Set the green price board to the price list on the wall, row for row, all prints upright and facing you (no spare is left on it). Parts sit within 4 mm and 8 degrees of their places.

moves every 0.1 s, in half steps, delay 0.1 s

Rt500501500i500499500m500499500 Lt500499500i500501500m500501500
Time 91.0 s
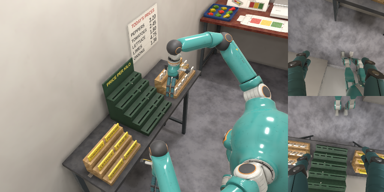C543 R525710486501600500466501406126t500425646i512574647m488574647e590667519 L502754379500600500534500594126t500575645i512426647m488426647e526716311

R503504505500496500500t500509500i500491500m500491500 L500498497500496500500t500491500i500509500m500509500
R508508512502488501500t500512500i500488500m500488500 L498496493502488501500t500488500i500512500m500512500
R517516521502476501500t500511500i500489500m500489500 L497494488502476501500t500489500i500511500m500511500
R525522530503468502500t500508499i500490499m500490499 L497492482504468501500t500491500i500511500m500511500
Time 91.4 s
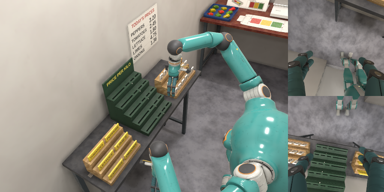C543 R526712488500600501472501404112t500435646i512564647m488564647e591668521 L502754378499600500528500596112t500566646i512436647m488436647e526715311

R528526535504464501500t500507500i500489500m500489500 L496490479504464501500t500493500i500511500m500511500
R528526535504462501500t500506500i500489500m500489500 L495488478503462502500t500494500i500511500m500511500
R527526534503462502500t500506500i500488500m500488500e533516532 L493490479503462502500t500494500i500511500m500511500
R528528535503462502500t500507500i500489500m500489500e536516532 L495490478503462502500t500494500i500511500m500511500
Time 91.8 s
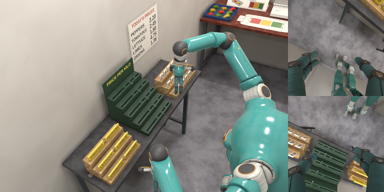C543 R532717495498600503499503400091t500443646i512551647m488551647e597672528 L501752374498600503501497600091t500557646i512448647m488448647e530713306

R528526535504462501500t500508500i500489500m500489500 L496490479504462501500t500493500i500511500m500511500
R528526535504464501500t500508500i500488500m500488500 L496488479504464501500t500492500i500511500m500511500
R528526535504464501500t500508500i500488500m500488500 L495490478503464502500t500491500i500512500m500512500
R528526535503462502500t500509500i500488500m500488500 L493490479503462502500t500491500i500512500m500512500
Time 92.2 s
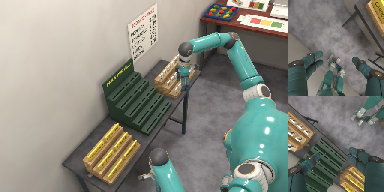C543 R538723503496600505527506404069t500452646i512538647m488538647e605676535 L500749369495600505473494596071t500549646i512461647m488461647e535709302

R528526535503462502500t500509500i500488500m500488500 L496490479504462501500t500491500i500512500m500512500
R528528535504464501500t500510500i500488500m500488500 L496490479504462501500t500491500i500513500m500513500
R527526534504464501500t500512500i500487500m500487500 L496490479503462502500t500489500i500513500m500513500
R527526534504462501500t500512500i500494500m500494500 L495488478502462501500t500488500i500506500m500506500
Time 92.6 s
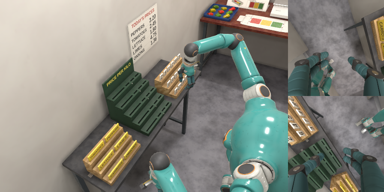C543 R545729511493600506553509416044t500463646i512524647m488524647e614682541 L499747365492599506447490584046t500538646i512475647m488475647e540706299

R527526537503462502500t500513500i500494500m500494500 L495488478503464502500t500487499i500506499m500506499
R528526535503462502500t500513500 L493490479504464501500t500487499
R528526535506462502500t500503499i500495499m500495499 L495490481504462501500t500497499i500504499m500504499
R528528535504462501500t500509496i500491497m500491497 L496490479503462502500t500492497i500509498m500509498
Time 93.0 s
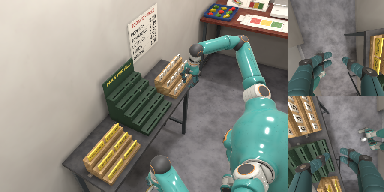C543 R550734518489599506575512435022t500478646i512517647m488517647e623687545 L497745360490599507426488566024t500523645i512482646m488482646e545703297

R527526537503462502500t500504499i500498499m500498499 L495490478503462502500t500497500i500499500m500499500
R528526535503464502500t500510497i500495498m500495498 L495490481503464502500t500491498i500504499m500504499
R525522530504468501500t500512497i500494498m500494498 L497490482503468500500t500500501i500497501m500497501
R518518522504474501500t500498501i500503501m500503501 L497492485503476500500t500498500i500502500m500502500
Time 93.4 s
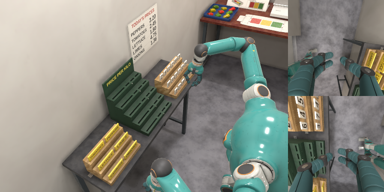C543 R557740526486599505589515458010t500485643i512512645m488512645e634693547 L496742356486599506411485542015t500517644i512486646m488486646e549700295

R510510513502486501500t500495503i500506502m500506502 L497496490502486501500t500493498i500506498m500506498
R505504507500494500500 Lt500500501i500498501m500498501
L500500500500498500500
hold
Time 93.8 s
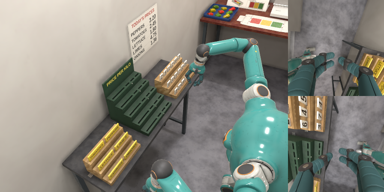C543 R559742529485599505593516467016t500483645i512516646m488516646e638695548 L496742354485599505407484533010t500515644i512487646m488487646e551698294

hold
Ri500501500m500501500 B503498499
B509493495
B518487490
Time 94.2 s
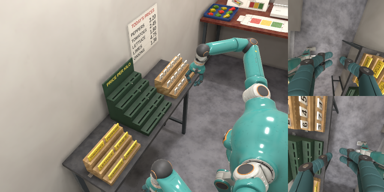C543 R558742529485599505593516467017t500482646i512517646m488517646e638695548 L496742355485599506407484533017t500517645i512484647m488484647e550698295

B527481485
L495502506 B534475482
B540470478
B544467476
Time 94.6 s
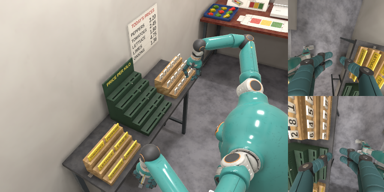C543 R556742545485599506591516463018t500482646i512517646m488517646e637695558 L484742374486599506409484538017t500517645i512484647m488484647e539698309

B546465475
B547465474
B546466474
R500500500 B543468476
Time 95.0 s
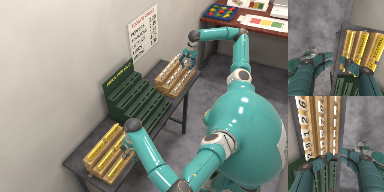C543 R553742572486599507588516455018t500482646i512517646m488517646e635695579 L468742407486599507412485545017t500518645i512484647m488484647e518699337

B539471479
B533475482
B526481486
B517488491
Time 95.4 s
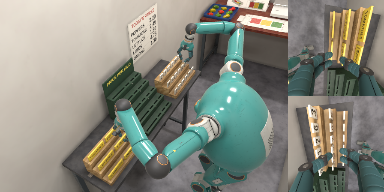C543 R552742594486599507585515450018t500482646i512517646m488517646e634695596 L457742434487599508415485550017t500518645i512484647m488484647e501699363

B508494496
hold
hold
hold
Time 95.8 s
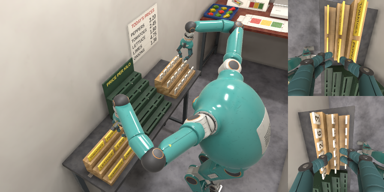C543 R552742598487599508585515449018t500482646i512517646m488517646e634695601 L456742439487599508415484551017t500518645i512484647m488484647e497699370

hold
hold
hold
hold
R508512503 L504514498
